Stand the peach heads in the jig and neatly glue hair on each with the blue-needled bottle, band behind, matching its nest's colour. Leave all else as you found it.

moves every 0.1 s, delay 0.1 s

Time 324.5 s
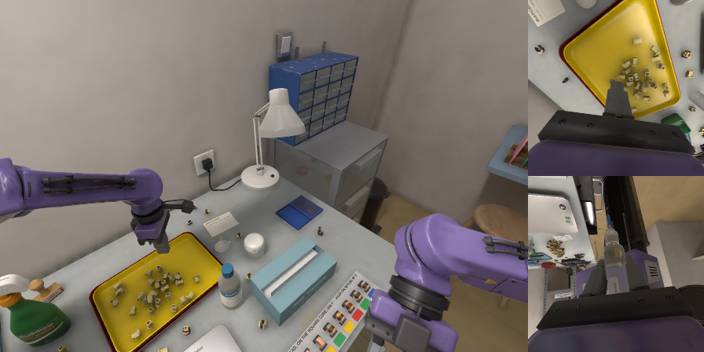C537 R535613272462568437586500448035e627572262 L431645356500600500506500400000e410545289

B514501561
B513501554
L501499499 B511501547
B509501539
B507501530
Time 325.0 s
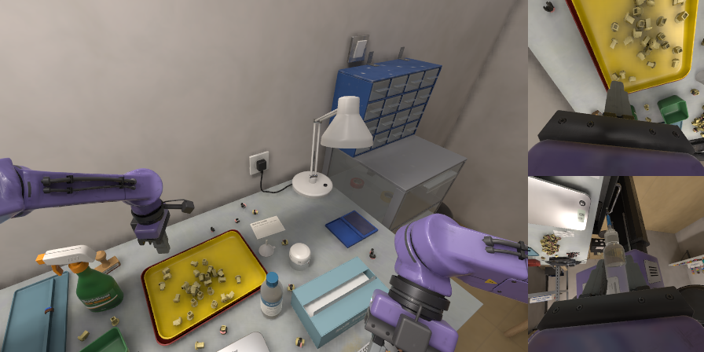C537 R535613272462568437586500448035e627572263 L431645356500600500506500400000e410545289

B505501521
L501500500 B502501512
R501500499 L502500500
L502499500
hold
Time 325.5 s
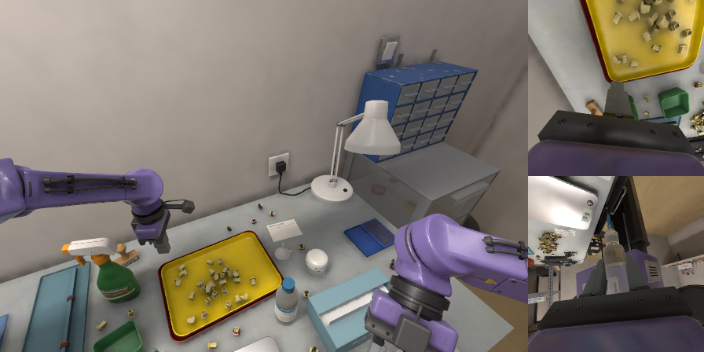C537 R535613272462568437586500448035e627572262 L431645356500600500506500400000e411545289

hold
hold
R496511511 L504500497500509500527 B500500500
R494525521 L510500493500520500500
R496547525 L518501487500538500500
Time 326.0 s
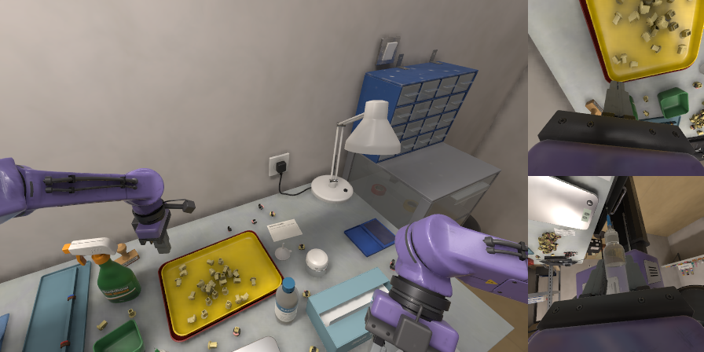C537 R535613272462568437586500448035e627572263 L431645357500600500505500400015e411545289

R502563519 L524501483500553500500e488502496
R510564503 L529501479500563500500e485505496
R515553489 L532500476500567500500e484506496
R513533485 L533500475500568500500e487508498
L532501475500569499500e488509499
